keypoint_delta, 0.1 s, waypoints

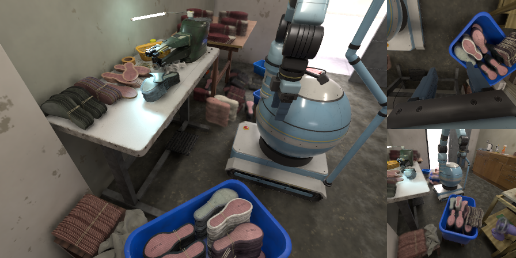R 284 420 547, 0 100 -2, -13 -2 -99, 61. Camera 1336, 0 68 73, 100 -1 0

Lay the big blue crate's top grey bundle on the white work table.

R453563484488502496512498495
